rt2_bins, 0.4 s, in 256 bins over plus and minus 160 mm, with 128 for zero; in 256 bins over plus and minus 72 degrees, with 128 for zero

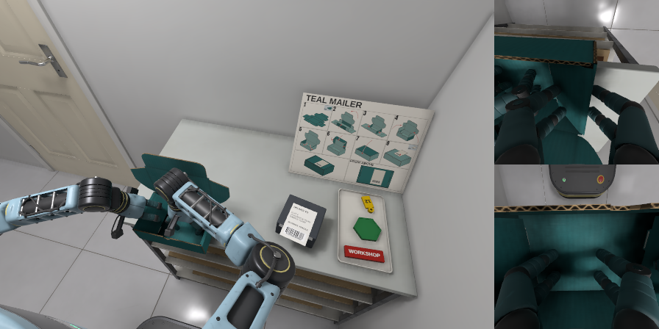R 438 -41 817, 0 0 -100, 0 100 0, 52, tips 19 -33 131, 19 35 131, -19 34 131, -19 -33 131. L 434 83 850, 34 -15 -93, -1 99 -16, 39, tips 18 26 130, 19 -29 131, -19 -23 130, -19 24 130. Base. Camera 148 -316 1548, 61 17 -78, 25 -97 -1

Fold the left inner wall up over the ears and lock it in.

0 128 128 128 128 128 128 170 128 128 128 128 128 128 128 128 129 128 128 128 128 130 122 145 127 128 201 128 125 128 128 132 128 128 132 128 128 124 128 128 128 128
